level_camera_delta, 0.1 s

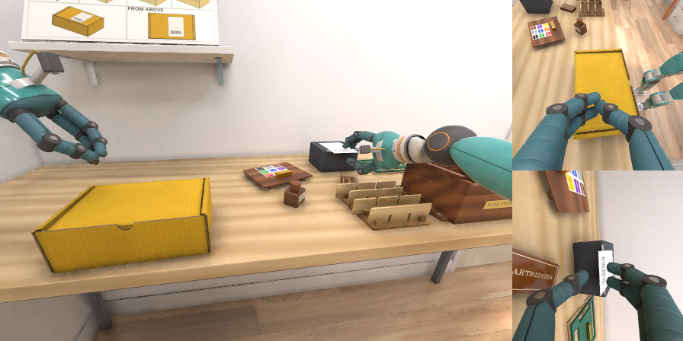R 268 175 568, -32 33 89, -4 -94 34, 25, tips 0 -21 145, 12 21 146, -12 20 146. L -272 103 330, 63 77 3, 4 1 -100, 0, tips 0 4 145, 12 -4 146, -12 -6 146. Base. Head -10 22. Camera 1057, 0 37 93, 100 0 0

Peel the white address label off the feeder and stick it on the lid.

R498504518503500500497t500502500i500498500m500498500 L500500500t500499499i500502499m500501499 B500500500
